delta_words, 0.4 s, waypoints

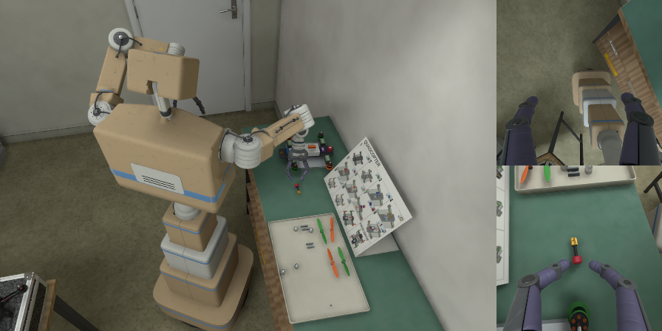R 213 1237 1004, -2 88 -48, -100 0 2, 29, tips 0 -23 146, 0 23 147. L -295 1014 1251, 0 100 0, 94 0 -33, 126, tips 0 75 146, 0 -74 147. Base. Camera 1293, -1 75 66, 100 1 0

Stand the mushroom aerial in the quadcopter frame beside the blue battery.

R right 1 down 5 near 4 tipnear 1 ccw 12 tipright 1 open 1t500500500i500500500 L right 0 B500500500
